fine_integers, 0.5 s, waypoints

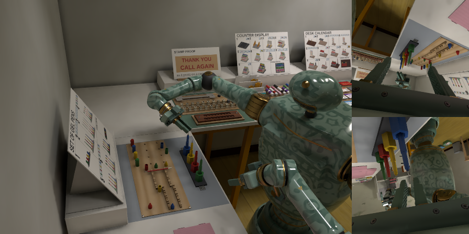R 353 -408 147, -39 82 -43, -90 -43 0, 15. L 385 -7 197, -2 -71 -71, 100 -2 0, 80. Base. Camera 990 510 901, -45 -72 -53, -87 50 5
35312,-40786,14740,-19123,12030,12113,1461,38519,-700,19658,17799,17471,-7417,8000,0,0,0

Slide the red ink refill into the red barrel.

39567,-39526,15639,-18027,19253,13287,1461,38513,-691,19661,17798,17471,-7417,8000,9,-13,1
